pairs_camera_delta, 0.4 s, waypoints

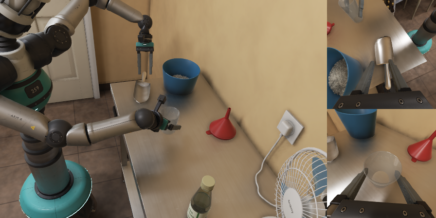R 24 54 1057, 39 9 92, 81 44 -39, 80. L -88 -178 1239, -1 99 17, -100 -2 5, 42. Camera 1634, 8 -74 -66

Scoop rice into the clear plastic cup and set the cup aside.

R: position x=+1 y=+0 z=+0 rotation rx=-0.1 ry=+0.2 rz=+0.0 grip=-6 | L: position x=+0 y=+0 z=+0
